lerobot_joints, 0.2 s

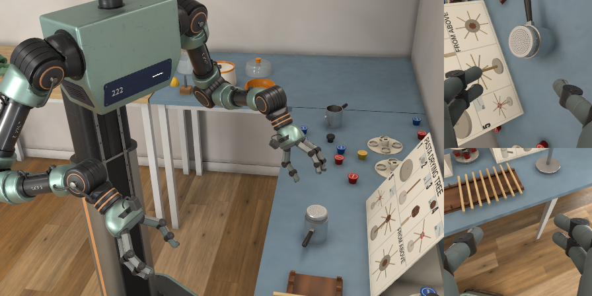R joints -22 32 136 20 -59 103, 460 -261 236, 75 15 -64, 20 -98 0, 83, tips 0 -51 145, 12 50 147, -12 50 147. L joints -14 23 125 19 -69 13, 477 284 177, 63 -7 -77, -78 -1 -63, 83, tips 0 51 145, 12 -50 146, -12 -50 146. Torso joints 829. Base. Camera 1151 -768 999, -60 62 -51, 74 67 -4
{"right_j1.pos": -22.3, "right_j2.pos": 31.5, "right_j3.pos": 136.3, "right_j4.pos": 20.0, "right_j5.pos": -58.9, "right_j6.pos": 103.3, "right_grip.pos": 66, "right_thumb_x.pos": 0.0, "right_thumb_y.pos": -50.7, "right_thumb_z.pos": 145.4, "right_index_x.pos": 11.5, "right_index_y.pos": 49.6, "right_index_z.pos": 146.9, "right_middle_x.pos": -11.5, "right_middle_y.pos": 49.6, "right_middle_z.pos": 146.9, "left_j1.pos": -14.2, "left_j2.pos": 23.3, "left_j3.pos": 125.4, "left_j4.pos": 19.0, "left_j5.pos": -69.4, "left_j6.pos": 13.4, "left_grip.pos": 66, "left_thumb_x.pos": 0.0, "left_thumb_y.pos": 50.7, "left_thumb_z.pos": 145.2, "left_index_x.pos": 11.5, "left_index_y.pos": -49.6, "left_index_z.pos": 146.0, "left_middle_x.pos": -11.5, "left_middle_y.pos": -50.0, "left_middle_z.pos": 146.3, "t1.pos": 828.8, "forward.pos": 0.0, "left.pos": 0.0, "turn_left.pos": 0.0}

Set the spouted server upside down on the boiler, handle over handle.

{"right_j1.pos": -22.3, "right_j2.pos": 31.5, "right_j3.pos": 136.3, "right_j4.pos": 20.0, "right_j5.pos": -58.9, "right_j6.pos": 103.2, "right_grip.pos": 67, "right_thumb_x.pos": 0.0, "right_thumb_y.pos": -50.8, "right_thumb_z.pos": 145.4, "right_index_x.pos": 11.5, "right_index_y.pos": 49.9, "right_index_z.pos": 146.9, "right_middle_x.pos": -11.5, "right_middle_y.pos": 49.9, "right_middle_z.pos": 146.9, "left_j1.pos": -12.6, "left_j2.pos": 28.7, "left_j3.pos": 122.5, "left_j4.pos": 20.9, "left_j5.pos": -64.2, "left_j6.pos": 42.1, "left_grip.pos": 67, "left_thumb_x.pos": 0.0, "left_thumb_y.pos": 51.0, "left_thumb_z.pos": 145.2, "left_index_x.pos": 11.5, "left_index_y.pos": -49.9, "left_index_z.pos": 146.0, "left_middle_x.pos": -11.5, "left_middle_y.pos": -50.4, "left_middle_z.pos": 146.2, "t1.pos": 828.8, "forward.pos": 0.0, "left.pos": -0.2, "turn_left.pos": 0.0}
